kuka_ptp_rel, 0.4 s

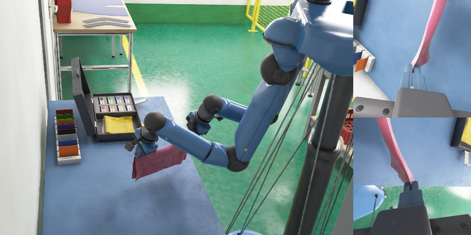R joints -55 10 107 -28 -108 -18, 403 78 171, 43 -16 -89, 78 -42 45, 2. L joints 21 7 111 22 -101 -132, 516 294 171, 38 -26 -89, -78 42 -46, 2. Torso joints 745. Base. Camera -97 1463 1102, 32 -80 -50, -91 -42 8

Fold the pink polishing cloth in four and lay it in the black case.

R: PTP_REL {A1 -0.28, A2 0.00, A3 0.07, A4 -0.18, A5 -0.15, A6 0.16}
R: GRIP(3.6)
L: PTP_REL {A1 0.24, A2 -0.16, A3 0.27, A4 0.16, A5 -0.11, A6 -0.14}
L: GRIP(3.7)
SET_base({forward -0.2, left -0.4, turn_left -0.03})
